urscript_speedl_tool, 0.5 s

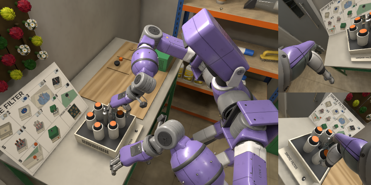R -61 741 572, 1 100 2, -100 1 3, 38, tips 15 18 124, 24 71 125, 7 71 125, -10 43 56. L -3 680 314, 0 100 0, 99 0 12, 96, tips 15 12 123, 21 -106 124, 4 -106 125, -13 -107 122. Base. Camera 882, 3 72 70, 100 -4 0

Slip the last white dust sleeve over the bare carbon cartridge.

speedl(in_tool([-0.007, -0.001, -0.029, -0.01, 0.00, -0.09]), a=5) # right
rq_move(135) # right
set_thumb([-0.002, -0.034, 0.004]) # right
set_index([0.002, 0.020, 0.003]) # right
set_middle([0.000, 0.021, 0.004]) # right
set_ring([0.000, 0.000, 0.000]) # right
speedl(in_tool([0.000, 0.000, 0.000, 0.00, 0.00, 0.00]), a=5) # left
rq_move(0) # left
set_thumb([0.000, 0.000, 0.000]) # left
set_index([0.000, 0.000, 0.000]) # left
set_middle([0.000, 0.000, 0.000]) # left
set_ring([0.000, 0.000, 0.000]) # left
set_base([0.000, 0.000, 0.000])
